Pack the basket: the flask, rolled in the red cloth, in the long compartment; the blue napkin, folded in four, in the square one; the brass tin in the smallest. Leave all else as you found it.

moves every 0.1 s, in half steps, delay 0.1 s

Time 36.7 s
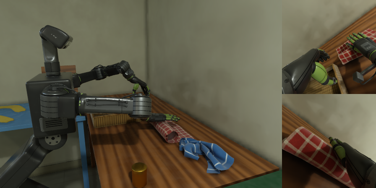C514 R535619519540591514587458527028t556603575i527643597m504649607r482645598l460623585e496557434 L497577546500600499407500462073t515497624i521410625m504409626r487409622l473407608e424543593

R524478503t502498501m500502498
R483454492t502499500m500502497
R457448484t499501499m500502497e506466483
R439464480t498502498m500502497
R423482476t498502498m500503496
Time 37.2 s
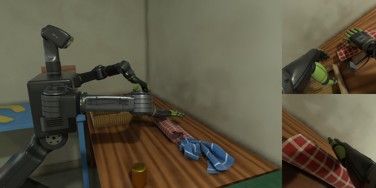C514 R537612519540591513587458527030t558602576i527643597m504651606r482645598l460623585e497553432 L498578546500600499407500462073t515497624i521410625m504409626r487409622l473407608e424544594

R418494475
R420506473e500506492
R427514477e500506502
R442522483
R460534487
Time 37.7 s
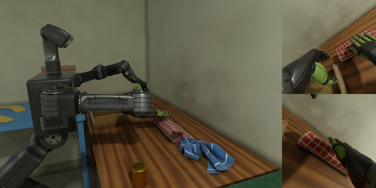C514 R515613512540591513586458527029t556604574i527643597m504651606r482645598l460623585e497554430 L497578546500600499407500462073t515497624i521410625m504409626r487409622l473407608e424544593

R481540494
R506542499
R541526509e497510503
R566518517m501500499e499498504
R577514520i500497504e500492508
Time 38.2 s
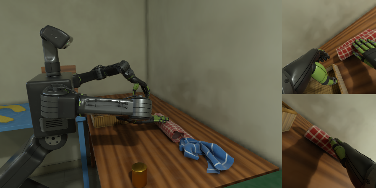C514 R517619513543589513585455527032t556604574i527646594m504656599r482647595l460623585e497558432 L497577546500600499407500462073t515497624i521410625m504409626r487409622l473407608e424543593

R577512520i500496504m501498502r500497503
R577510520m501498501l500498503
R576510520m501499500l500497504
R577512520m501500498e495504521
R566510515t500498504i500501499m500501496r500501499l500498502e495504523
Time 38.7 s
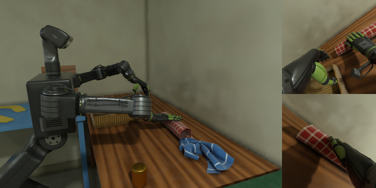C514 R536619519542590513586456527027t555606571i527642598m504653603r482644598l460623585e496558434 L497577546500600499407500462073t515497624i521410625m504409626r487409622l473407608e424543593

R534510506t501497506m500501498e496504516
R508512500t501496506i500502499m500501498l500501499e498504510
Rt501496506i500501499m500500501
Rt500497505
R513514499t499497506
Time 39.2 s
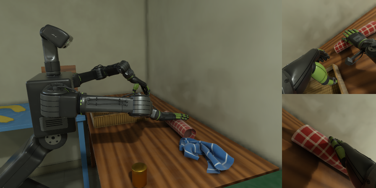C514 R545619522541590514586457527030t556605572i527644596m505654601r482645598l460623585e496558437 L497577546500600499407500462073t515497624i521410625m504409626r487409622l473407608e424543593

R541514508t501496506
R566516515t501496506i500499500
R577518520
R562504516i500503496e485508548
R522472501t502497503i501505494e499476512
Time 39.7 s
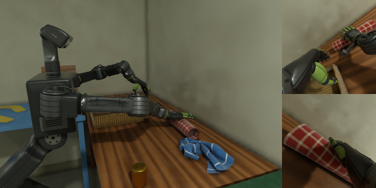C514 R558618526540590514586457527027t554604576i526638603m505653602r482645598l460623585e494560443 L497577546500600499407500462073t515497624i521410625m504409626r487409622l473407608e424543593

R493438488t502498501
R480412473t501501498
R470412462t500503496
R463416455i500503496e512440441
R469430458
